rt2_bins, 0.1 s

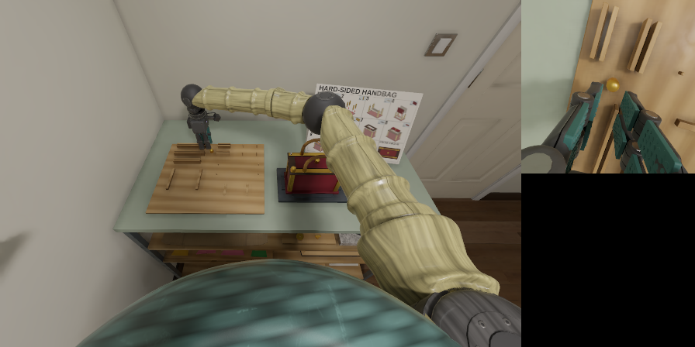R 872 109 64, 0 0 -100, -99 17 0, 25. Base. Head -10 51. Camera 125 -14 725, 62 -11 -78, -17 -99 0

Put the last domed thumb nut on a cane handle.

0 128 126 129 128 128 128 173 128 128 128 128 128
